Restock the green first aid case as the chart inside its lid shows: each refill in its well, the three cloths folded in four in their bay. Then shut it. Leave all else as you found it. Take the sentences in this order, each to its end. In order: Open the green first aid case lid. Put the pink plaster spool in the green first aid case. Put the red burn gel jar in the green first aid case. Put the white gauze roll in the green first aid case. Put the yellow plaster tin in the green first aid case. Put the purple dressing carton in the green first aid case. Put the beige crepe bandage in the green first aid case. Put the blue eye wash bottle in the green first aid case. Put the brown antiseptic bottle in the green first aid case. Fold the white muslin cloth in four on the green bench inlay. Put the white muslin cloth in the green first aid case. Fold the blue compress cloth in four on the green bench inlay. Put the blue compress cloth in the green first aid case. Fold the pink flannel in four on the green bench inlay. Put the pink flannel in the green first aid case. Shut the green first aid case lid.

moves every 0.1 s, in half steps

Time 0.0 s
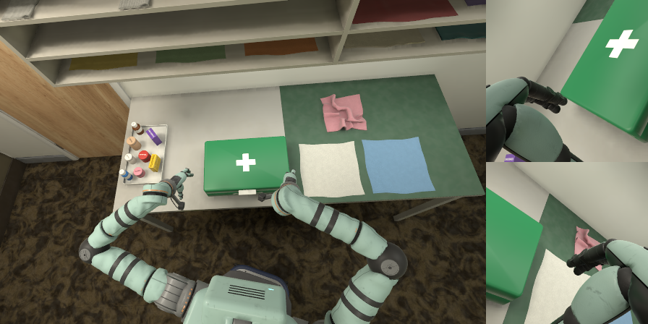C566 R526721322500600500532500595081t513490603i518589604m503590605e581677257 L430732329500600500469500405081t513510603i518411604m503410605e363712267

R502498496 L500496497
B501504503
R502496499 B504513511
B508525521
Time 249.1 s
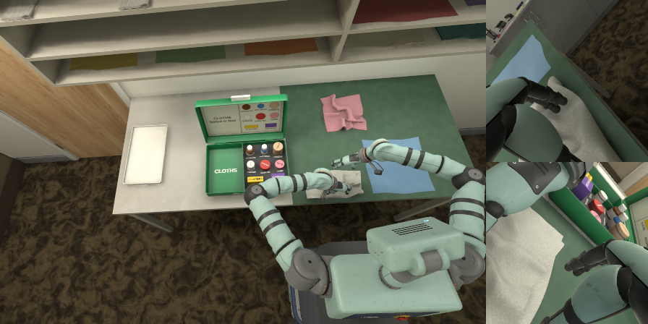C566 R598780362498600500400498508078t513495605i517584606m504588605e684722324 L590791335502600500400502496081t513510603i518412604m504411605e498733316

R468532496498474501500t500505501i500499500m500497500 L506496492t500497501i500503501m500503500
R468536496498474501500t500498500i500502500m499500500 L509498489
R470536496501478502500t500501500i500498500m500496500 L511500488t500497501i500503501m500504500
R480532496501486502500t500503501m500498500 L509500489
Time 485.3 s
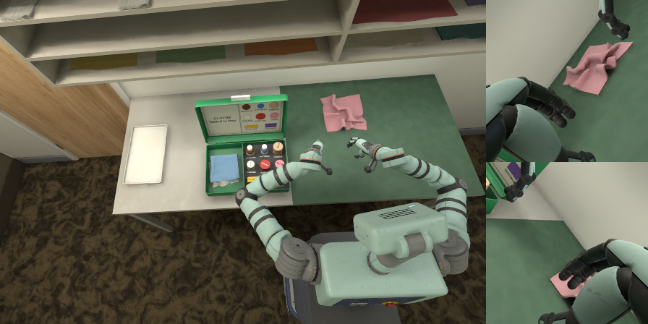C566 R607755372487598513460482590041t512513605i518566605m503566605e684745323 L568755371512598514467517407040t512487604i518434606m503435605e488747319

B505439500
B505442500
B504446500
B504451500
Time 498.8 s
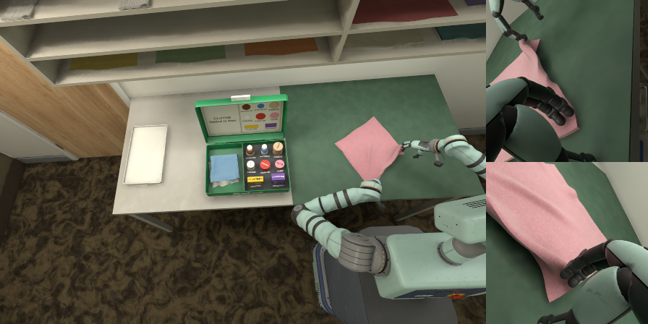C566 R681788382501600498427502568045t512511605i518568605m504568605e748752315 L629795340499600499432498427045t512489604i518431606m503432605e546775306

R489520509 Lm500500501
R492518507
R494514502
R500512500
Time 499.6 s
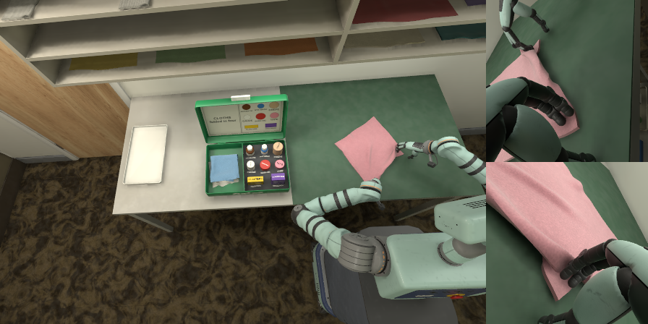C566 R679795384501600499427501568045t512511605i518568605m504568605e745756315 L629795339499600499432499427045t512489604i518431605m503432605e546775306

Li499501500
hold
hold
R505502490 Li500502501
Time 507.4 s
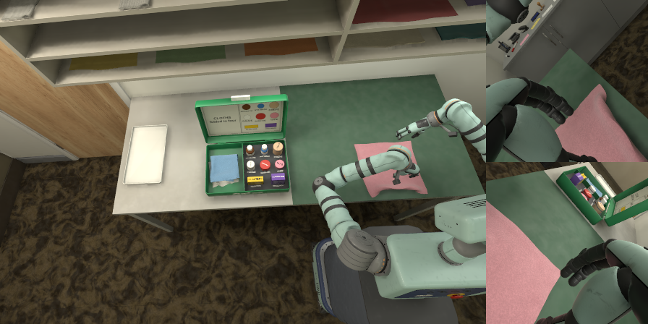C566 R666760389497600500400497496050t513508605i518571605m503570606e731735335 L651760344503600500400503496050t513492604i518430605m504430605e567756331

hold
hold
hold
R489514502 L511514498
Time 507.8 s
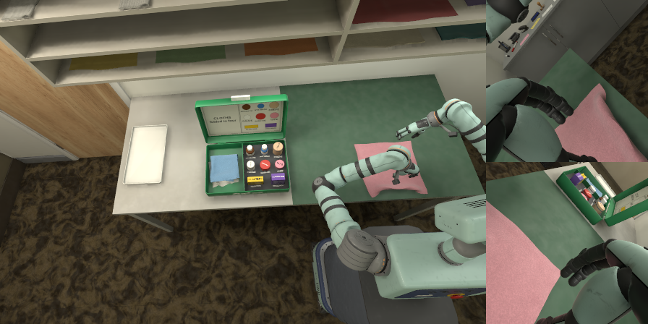C566 R666761389497600500400497496050t513508605i518571605m503570606e731735335 L652761344503600500400503496050t513492604i518430605m504430605e567756331

R477532507 L526532499501500502500e526528488
R464550510 L534548503e536538480
R458560512 L541560502e539540475
R462560511502500499500 L537560500500500500500e533538474
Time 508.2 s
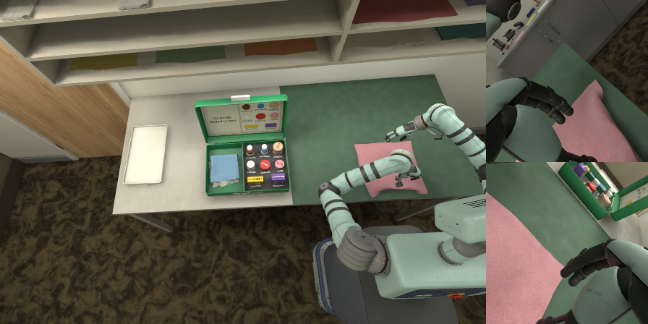C566 R658773392497600499400497496050t513508605i518571605m503570606e724741337 L660773344502600500400502496050t513492604i518430605m504430605e574763327

R470556508 L530556498e520524483
R479548503502500499500 L520550499e502510490
R487542500 L509542498
R494538500 L502536499
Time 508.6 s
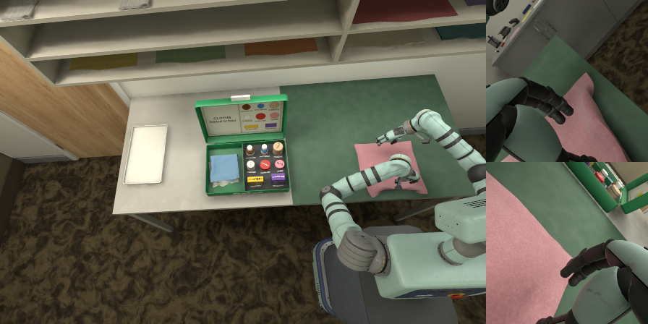C566 R654784393498600500400498496050t513508605i518571605m503570606e718746337 L664784344502600500400502496050t513492604i518430605m504430605e576767324

R497532497 L499534498
R500526497 L500528497
R500524497 L500522497
R499520498 L499520498
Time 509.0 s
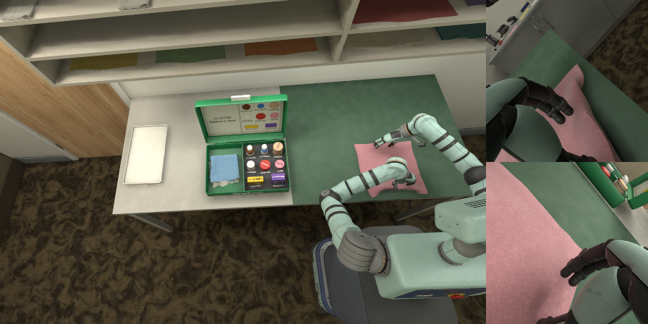C566 R654791393498600500400498496050t513508605i518571605m503570606e717749336 L664791344502600500400502496050t513492604i518430605m504430605e576771321

R499516498 L499518498
R500514497 L497514497
R499512496 L499512498
R497506497 L499508498
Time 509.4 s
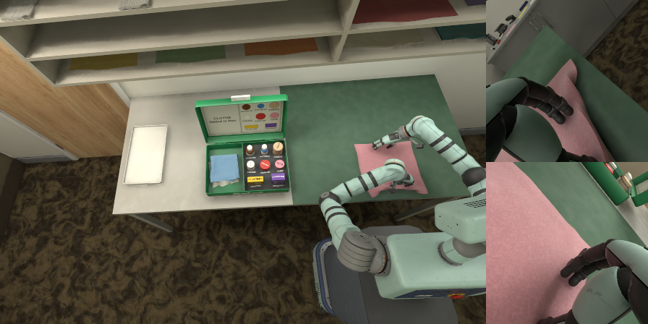C566 R654795393498600500400498496050t513508605i518571605m503570606e716751335 L664794344502600500400502496050t513492604i518430605m504430605e576773319

R499502498 L499504498e495494507
hold
hold
R498500501 L498502501
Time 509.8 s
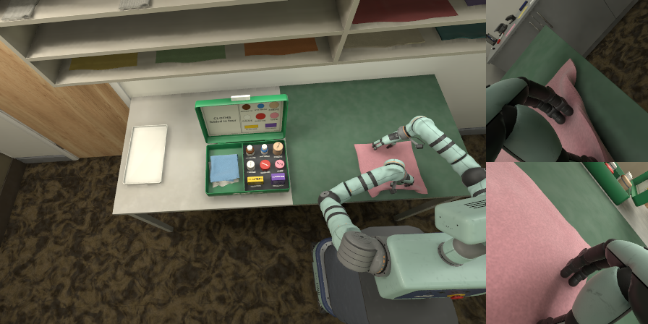C566 R654795393498600500400498496050t513508605i518570605m503570605e716751335 L664794344502600500400502496050t513492604i518430605m504430605e575772320

R498500504t500501500m500501500 L497502505e495490510
R499500508i499500500 L498502510
R500500513 L499502514
R500500516 L499502517
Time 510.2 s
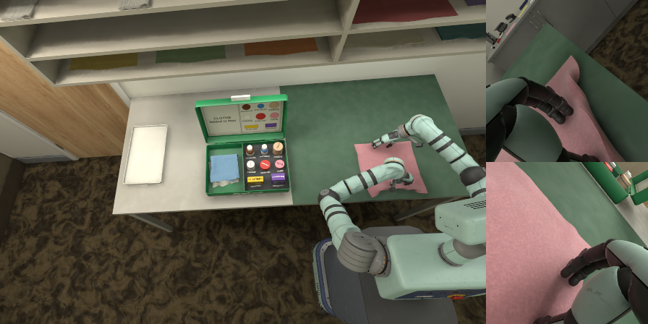C566 R654795395498600500400498496050t515508605i517571605m504571605e714751336 L664795347502600500400502496050t515492604i518429605m504430605e575770321

R499500517t497501500 L497500518500500500500t497499501
R499500520t496501500 L497500518
R500500521t495501500 L497500521t496499500
R500500521 L498500523
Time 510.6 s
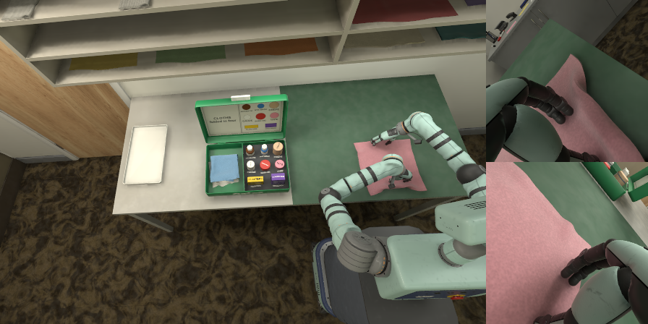C566 R654795399498600500400498496050t515509605i517571605m504571605e710749338 L663795351502600500400502496049t515492605i518429605m504430605e575769323

R499500520t494500500 L498502523t495500500i499500500
R500500518 L497500518t495500500
R499500517t494500500i501500500 L497500515
R500500513 L497502515t495500499
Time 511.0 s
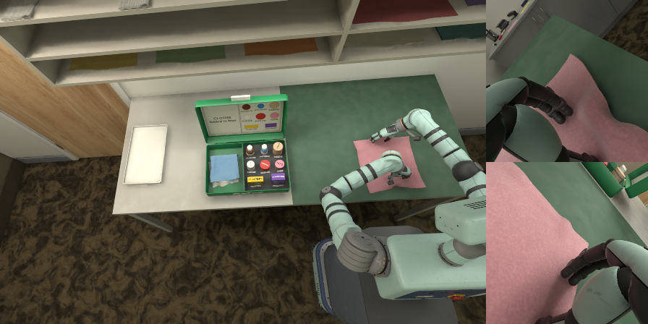C566 R654795403498600500400498496050t514508605i518571605m504571605e704746340 L663795354502600500400502496049t514492605i517429605m504430605e576767324

R499500508t494500500 L498502513
R500502506t494500499 Lt494501499m499499500
hold
hold
Rm499500499 Li501500500
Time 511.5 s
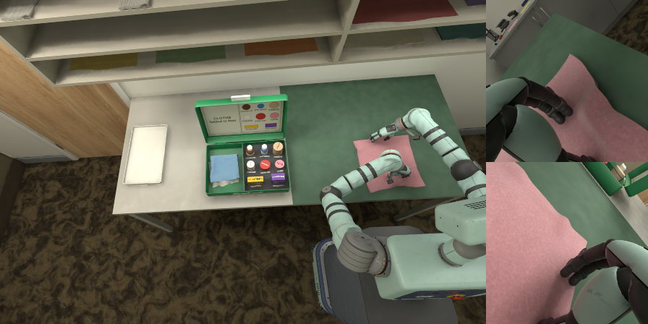C566 R654795404498600500400498496050t512508604i518571605m504571605e703745341 L663795355502600500400502496050t512492604i517429605m503429605e576767324

R500498500i499500500 L500500503
R500494500t497500500 L500494503
R502488499 L498488501
R500482497m500500501 L499484496
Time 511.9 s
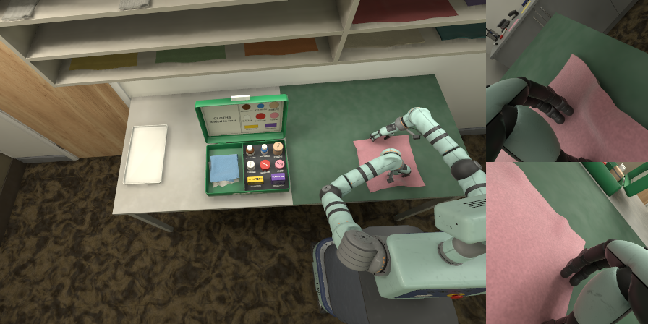C566 R654794405498600500400498496050t509508604i518571605m503571604e703745341 L663794356502600500400502496050t509492604i518430605m503429605e576767325

R501482492t502500500m501500501 L499482490t502500500
R501486486t503500500 L496486477t503500500m501501500
R501492480t503500500 L495494467t504500500
R501498483t502500500 L498500473
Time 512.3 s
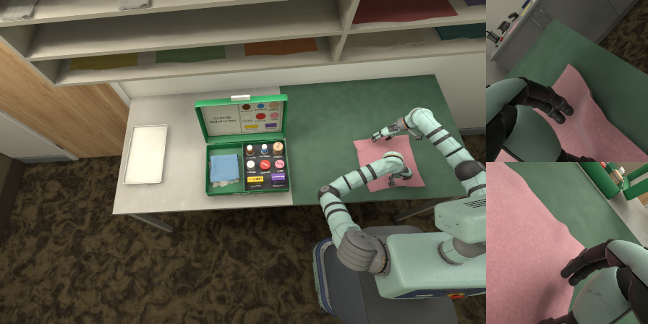C566 R654792402498600500400498496050t512508604i517571605m504571605e707746340 L663792351502600500400502496050t512492604i518430605m504429605e574767324

R501502489 L500502484
R500508494 L499506490
R499510496 L498510494
R499510496 L499512496
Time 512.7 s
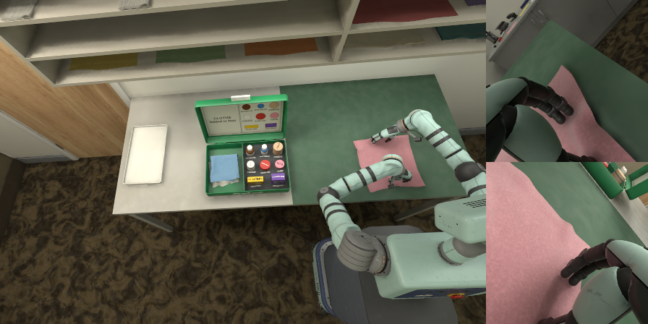C566 R654794402498600500400498496050t512508604i517571605m504571605e708747339 L663794349502600500400502496050t513492604i518430605m504430605e574768323

R499508496 L500510497
hold
R500502497 Lt500499501m500499500
Rt501500501
Li500499500
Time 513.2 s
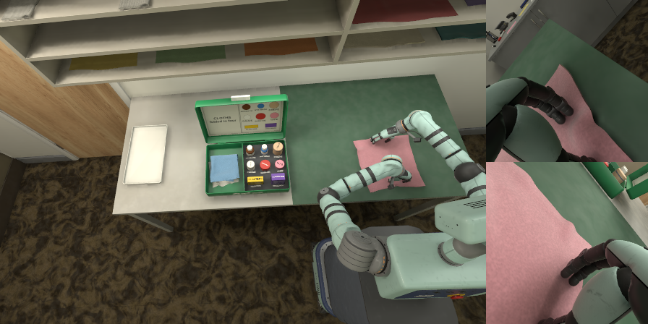C566 R654795401498600500400498496050t512508604i517570605m504571605e707748339 L663795349502600500400502496050t512492605i518430605m504430605e574769323

Rt501504500i500497500m500497500 Lt501497500i500503500m500503500
Ri500495500m500495500 Lt501496500i500505500m500505500
hold
Rt501505500i500495500m500495500 Lt501495500i500505500m500505500
Ri500495500m500495500 Li500505500m500505500
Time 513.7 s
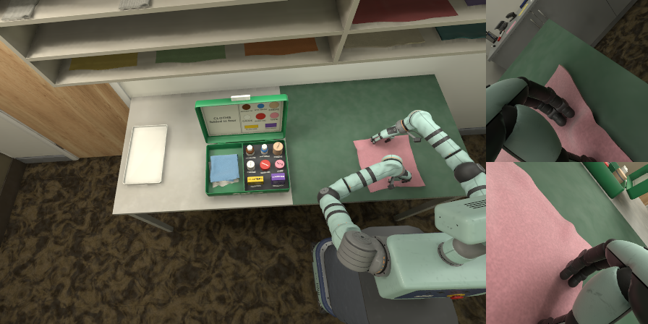C566 R654795401498600500400498496047t512508604i517567605m504568605e707748339 L663795349502600500400502496046t512492605i518433605m504433605e574769323

Ri500495500m500495500 Li500505500m500505500
Rt501501500i500495500m500495500 Lt501500500i500505500m500505500
Ri500494500m500495500 Li500505500m500505500
Rm500494500 Li500505500m500505500
Rt501501500i500494500 Li500506500m500505500
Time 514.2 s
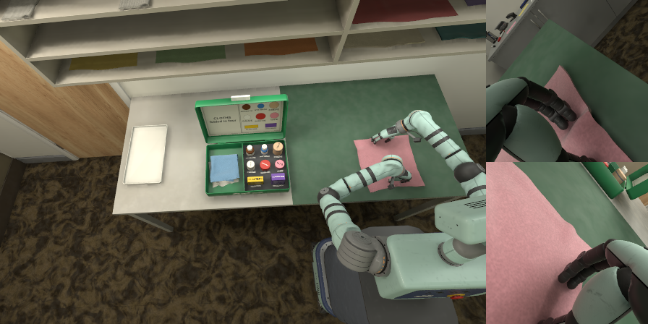C566 R654795401498600500400498496044t512508604i517562606m504565606e707748339 L663795349502600500400502496042t512493604i518439606m504438606e574769323

Ri500493499m500494499 Li500506500m500506500
Ri500493499m500493499 Li500507500m500506500
Ri500493499 Li500507499m500506499
Rm500495500 Li500508499m500507499
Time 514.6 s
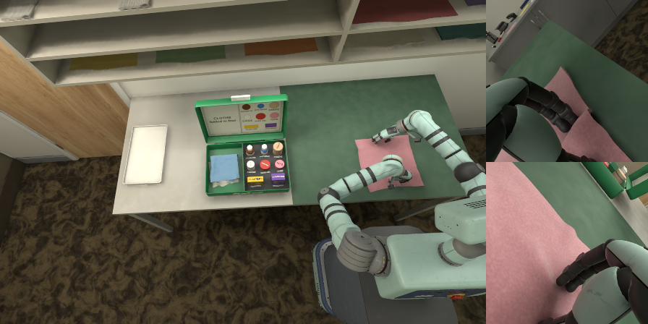C566 R654795401498600500400498496039t512508604i517557605m504561605e707748339 L663795349502600500400502496038t512493604i518443606m504443606e574769323

Ri500495500m500495500 Li500508499m500507499
Ri500495500m500495500
Ri500495500m500494500 Li500506500m500505500
Ri500493499m500494499 Li500506500m500505500
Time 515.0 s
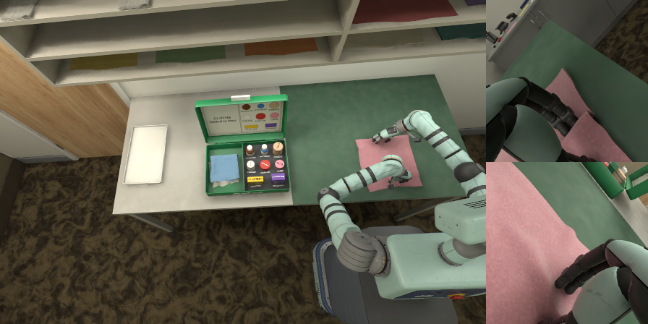C566 R654795401498600500400498496036t512507604i518554606m504558606e707748339 L663795349502600500400502496032t512493604i518449606m504448606e574769323

Ri500493499m500493499 Li500507500m500506500
Ri500493499m500499499 Li499508499m500506499
Ri500494500 Li499503498m500507499
Ri500493500 Lm500507499
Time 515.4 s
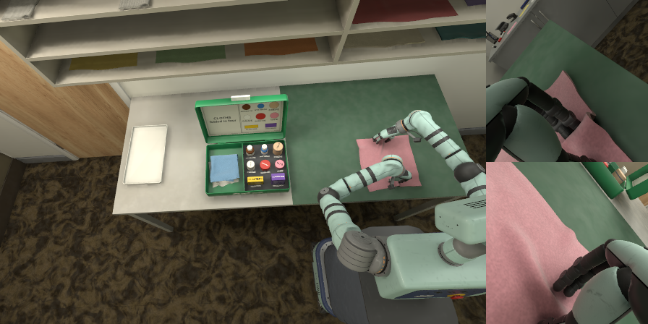C566 R654795401498600500400498496032t512508604i518550606m504555605e707748339 L663795349502600500400502496028t512493604i518452607m504453606e574769323

Rt501507500i500496498m500498500 Lm500506499
Rt501512499i500493496m500495499
Rt501513499i500492496 Lt501492500i500504499m500503498
Rm500496499 Lt501487499i500506498m500504497
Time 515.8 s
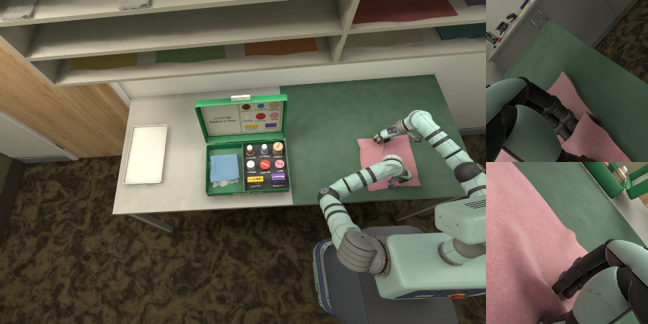C566 R654795401498600500400498496024t512512604i518545604m504552604e707748339 L663795349502600500400502496026t512493604i517453605m503456606e574769323

Rm500497500 Li500506498m500504498
Rt501509499 Lt501487499i500505499
Ri499498500m500497500 Lm500503500
Rt501509499i499498500m500497500 Lt501489499i500503500
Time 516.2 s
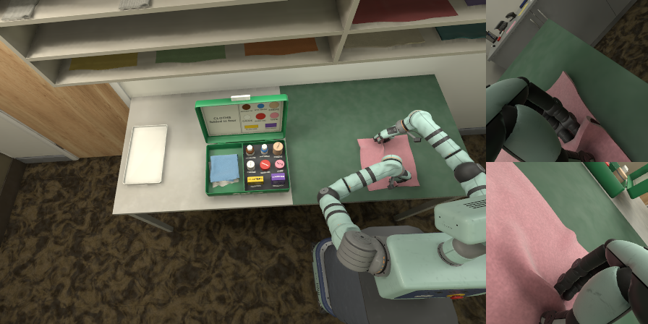C566 R654795401498600500400498496017t513516604i518541603m504549604e707748339 L663795349502600500400502496015t512487604i518459604m503459604e574769323

Ri500497500 Li500503500m500503500
Rt500508499i500497500m500496499 Lt501490499i500504499m500504499
Ri500496500 Lt501490499i499504499m500504499
Rt500507499m500496499 Lm501504499
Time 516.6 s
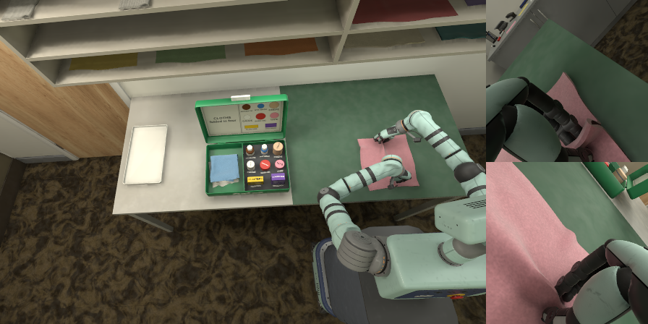C566 R654795401498600500400498496012t513520604i517539604m503548605e707748339 L663795349502600500400502496009t512484604i518462604m503461605e574769323

Rt500508498i500495498m500496499 Lt501489499i499504499m501504499
Rt501518496i499490495m500493498 L500502500t502480495i499510495m501506497
Rt502527491i498485491m501490496 Lt503469490i498517491m501509495
Rt503527490i498484491m501491496 Lt503468489i498516490
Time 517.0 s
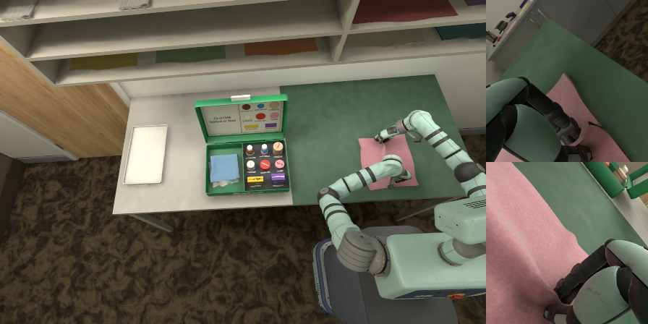C566 R654795401498600500400498496004t513523604i517537604m504542603e707748339 L662795349502600500400502496003t513480604i517465603m504465604e574769323

Rt503527489i498483490m500493497
Lt503470489
Rt503528489i497482490m500493498 Lt503470489
hold
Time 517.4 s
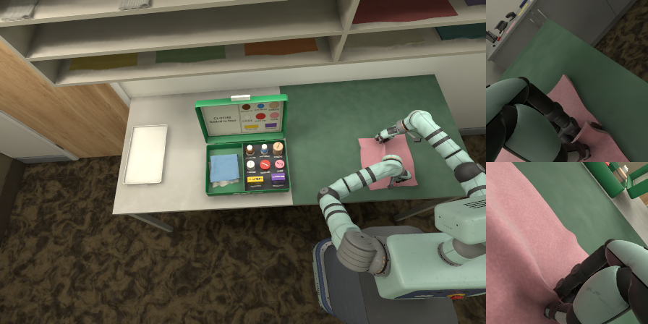C566 R654795401498600500400498496002t513523604i517537604m503539603e707748339 L662795349502600500400502496001t512478604i517464603m504465604e574769323

Rt503529488m502493497 L502500499
R500498497t503531488m502492497 L502498499
R500494497 L502494499
R499488496 L502488499
R499482496t503532487m502492496 L500484500
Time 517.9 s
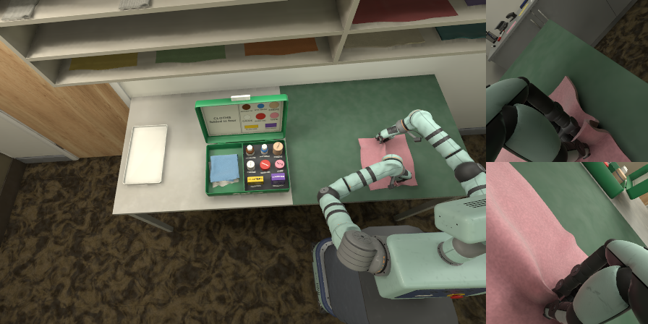C566 R654794401498600500400498496001t513524604i518537604m503537604e708747339 L663794349502600500400502496000t512477604i517464603m504465604e574768323

R500480497m502491495 L499480498
R502476496 L499476496
R502472493 L500474494
R505470493 L502470496e507492508
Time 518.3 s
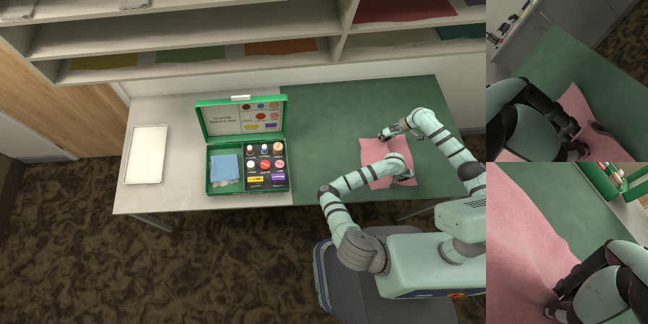C566 R654789401498600500400498496001t514524605i518538604m503538605e710746339 L663789349502600500400502496000t512477604i517463603m504465604e574766325

R505468493 L502468496
R505468493 L502470493
R503474495 L502474496
R502486496 L500484497
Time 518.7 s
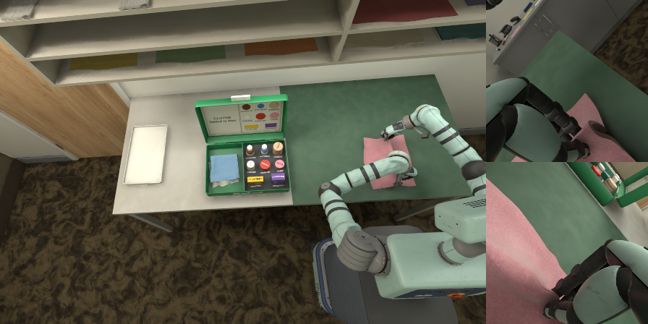C566 R656783400498600500400498496001t514524605i518538604m503538605e713744339 L664783349502600500400502496000t512477604i517463603m504465604e575764327

hold
R500496497
hold
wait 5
R502486496 L500486497
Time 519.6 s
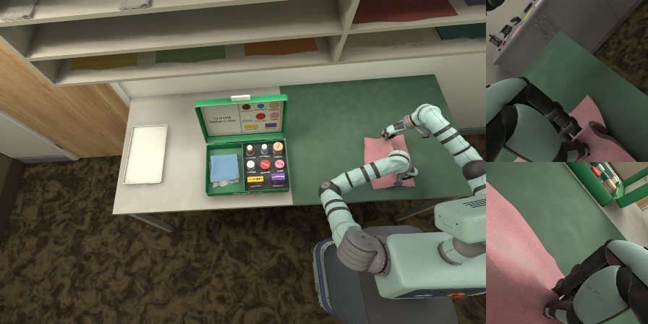C566 R656783400498600500400498496001t514524605i518538604m503538605e713744339 L663783349502600500400502496000t512477604i517463603m504465604e575763327

R503474495 L503474495
R509462492 L503462492
R512454490 L505454488
R512452487 L507454486
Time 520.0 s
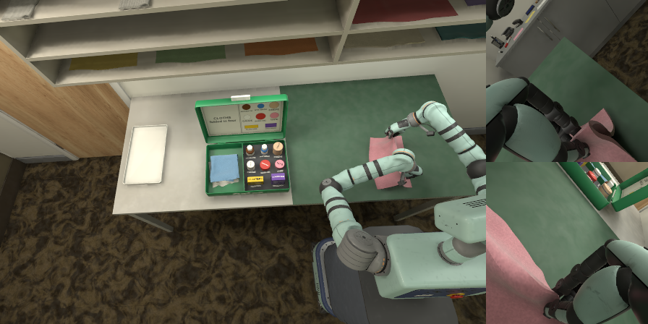C566 R658776399498600500400498496001t514524605i518538604m503538605e716741339 L665776347502600500400502496000t512477604i517463603m504465604e575759330

R514454485 L505456485
R517458480 L506456479
R518460474 L508458475e512480511
R516464473 L508464472e512484508
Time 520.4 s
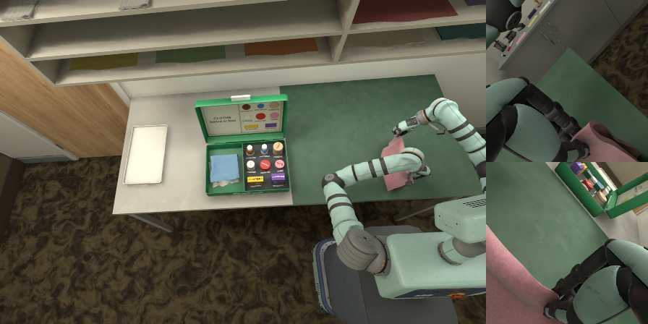C566 R661767395498600500400498496001t514524605i518538604m503538605e723738338 L666766343502600500400502496000t512477604i517464603m504465604e577753333

R515468471 L506470471e509484508
R512476468 L505476469e508488506
R511482467 L504482468e507494505
R510486465 L504486465
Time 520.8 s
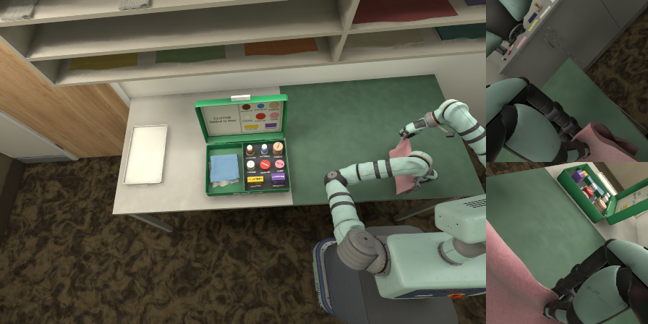C566 R665762389498600501400498496001t514524605i518538604m503538605e730737335 L668762337502600500400502496000t512477604i517464603m504465604e579751335

R507490465 L504490465
R505492472 L502494472
R500496479499500498500 L497498479
R491508487499500496500 L491508487499500496500
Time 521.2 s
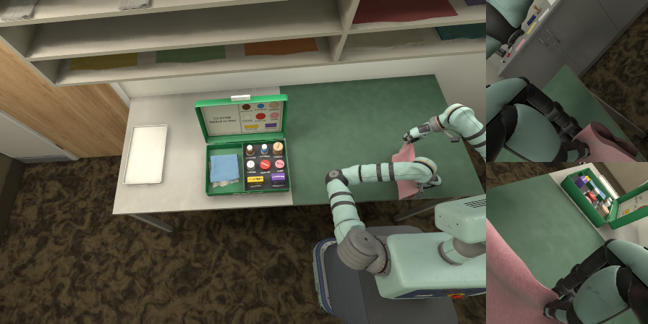C566 R666760383498600500400498496001t514524605i518538604m503538605e734737333 L669761331502600500400502496000t512477604i517464603m504465604e579750335

R482520492499500490500 L482518492501500492500
R474526494500500487500 L474526494501500489500
R469528495501500486500 L471530494500500487500
R469526495501500486500 L469528495500500487500
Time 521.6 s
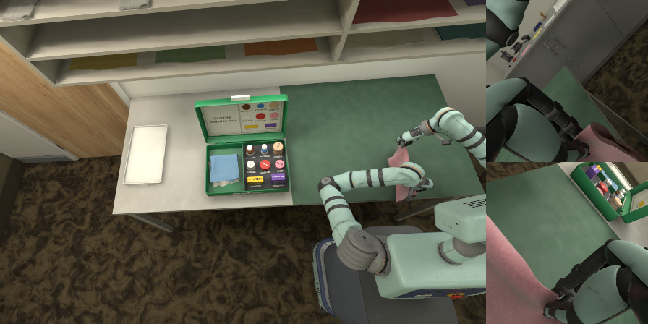C566 R662767382507600500400507496001t514524605i518538604m503538605e730738335 L664767330510599500401510496000t512477604i517463603m503465604e572759330

R469522495501500486500 L468524496501500489500e461550457
R468520496501500486500 L466522495501502489500
R465520496501500486500 L465520496501500489500
R462520496502500487500 L463520497501500489500
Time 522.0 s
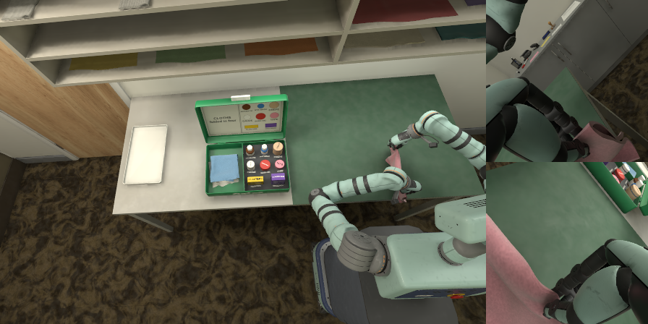C566 R655772381518598500402518496001t514524605i518538604m503537604e723738338 L657772329519598501402519496000t512477604i517463604m503465604e563769320

R461520497502500487500 L463520497500500487500
R462520496500500487500 L462524496500500487500
R462522496500500487500 L461524497502500487500i497517490
R462522496502500487500 L461524497501500489500
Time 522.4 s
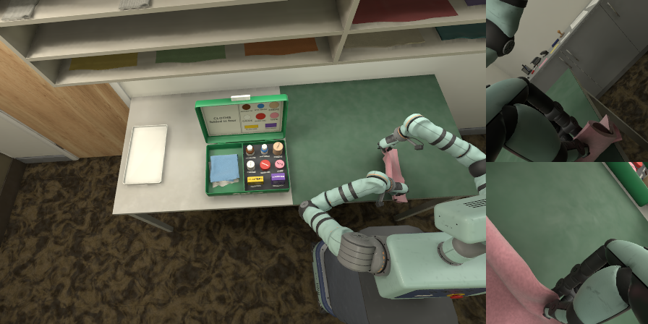C566 R646778381528596500404528496001t514524605i518538604m503537604e714738341 L649778329529596501404529496000t513476604i518463604m503465604e553776309

R462522496502500487500 L462524496501500489500
R463522497502500487500 L465524496501500489500t503471488e469522442
R463522497501500489500 L466524497499500490500
R465522496501500489500 L466522497501500492500
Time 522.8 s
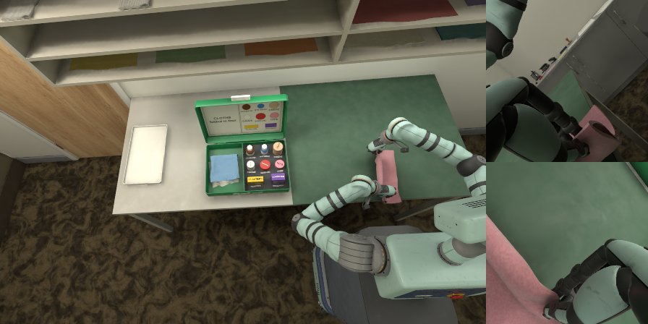C566 R638783381537593501407537496001t514524605i518538604m503537604e703738343 L641783329538593501407538496000t513476604i518463604m503464604e545780296

R468520496502500490500 L466522497501500492500
R468518496502500493500 L468522496501500492500
R470518496502500493500 L469518498501500492500
R473514497502500493500 L473514497500500494500
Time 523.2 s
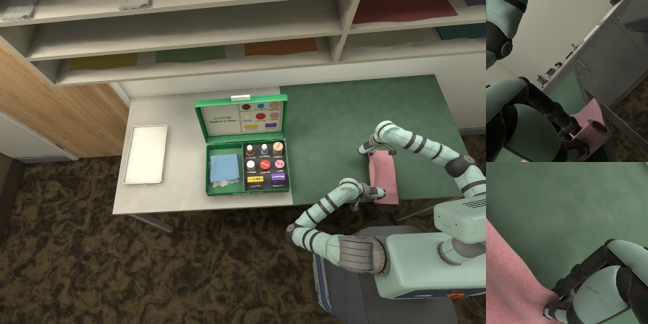C566 R631789380543590501410543497001t514524605i518538604m503537604e693739343 L633788328544590502410544497000t513476604i518463604m503464604e539781286

R473510497500500494500 L475512498500500497500
R476508497 L476510497500500497500
R479508497502500499500 L479508497500500497500e492502478
R483504496502500499500 L485506497
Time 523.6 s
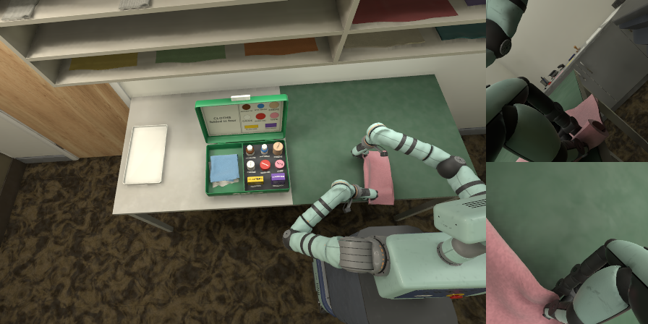C566 R625791380546589501411546497001t514524605i518538604m504537604e686739342 L628791328547588502412547496000t513476604i518463604m503464604e536781281

R490500498 L490502498
R496498498 L496498498
hold
R503496497502500499500
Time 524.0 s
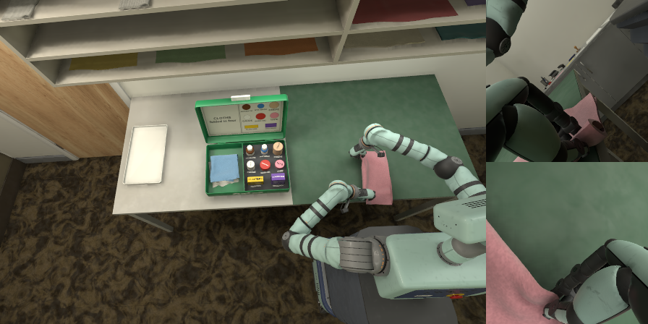C566 R624792380546589501412546497001t514524605i518538604m504537604e684739342 L626792328547588502412547496000t512476604i518463604m503464604e535781280

hold
hold
hold
L502498499
hold
hold
R503496497
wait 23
Rt503531487i497484490m501493495 Lt503473489i497516490m501507495
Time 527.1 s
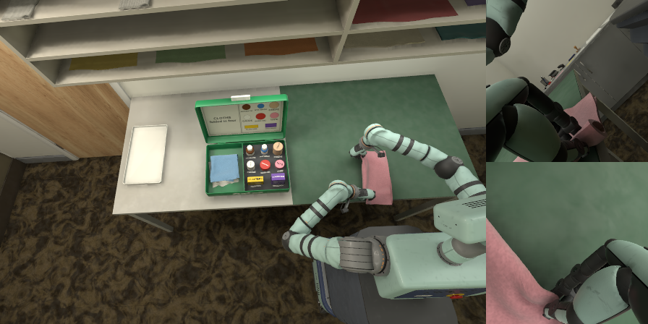C566 R624792380547588502412547497001t514524605i518537604m504537604e684739342 L626792328547588502412547496000t512476604i518463604m503464604e535781280

Rt501522493i499494497m500501499 Lt502482494i499506496m500498498
Rt500506498i500511501m500513501 Lt501496499i500489501m500489500
Rt499496500i500518502m500517501 Lt500504501i500482502m500480501
Rt499494500i499520501m500515500 Lt500507501i499480501m500482501
